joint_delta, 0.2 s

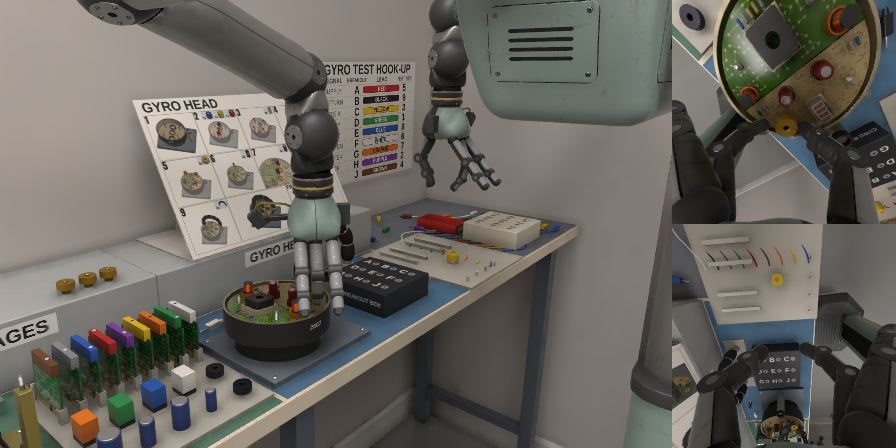R joints 114 66 -129 131 -71 -3 -27, 379 -323 202, 0 0 -100, -100 3 0, 36, tips 0 -28 144, 23 101 130, 0 26 147, -23 101 131. L joints 85 19 -113 113 -68 -14 -43, 383 60 97, -1 0 -100, 71 -70 0, 33, tips 0 26 144, 23 -103 129, 0 -24 146, -23 -103 129. Torso joints 843. Base. Camera -135 651 427, 60 -75 -28, -78 -63 0

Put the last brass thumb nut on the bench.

R500500500500500500500501t500500500i500502498m500500500r500502498 L500501500501500499500495t500497500i500500500m500504500r500500500 B500500500
